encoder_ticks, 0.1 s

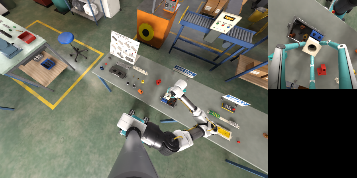R joints 60 50 -65 127 75 -102 -15, 468 -181 101, 0 0 -100, 6 100 0, 59, tips 0 -35 199, 31 18 199, -33 18 199. Torso joints 426. Base. Camera 33 17 1065, 32 17 -93, 46 -89 -1
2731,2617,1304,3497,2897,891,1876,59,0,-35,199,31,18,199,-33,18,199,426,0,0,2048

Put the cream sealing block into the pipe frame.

2725,2615,1299,3491,2888,897,1871,44,0,-21,196,13,8,194,-13,8,194,426,0,0,2048
